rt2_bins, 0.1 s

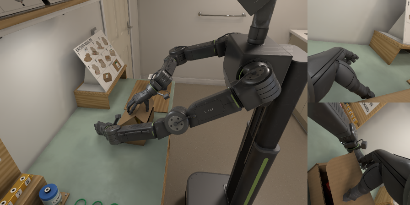R 528 57 1014, 23 -2 -97, 82 55 18, 81, tips 13 -9 104, 17 86 105, 3 86 105, -10 86 102, -23 82 89. L 700 58 915, 1 -84 -54, -100 2 -4, 81, tips 13 10 103, 18 -89 104, 3 -89 106, -11 -90 102, -24 -88 86. Base. Camera 346 826 1599, 11 -82 -56, -99 -13 -1

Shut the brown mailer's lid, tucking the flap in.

0 130 129 124 128 123 129 5 128 129 128 128 128 128 128 128 128 128 128 128 128 128 128 128 128 128 128 128 128 0 128 128 128 128 128 128 128 128 128 128 128 128 128 128 128 128 128 128
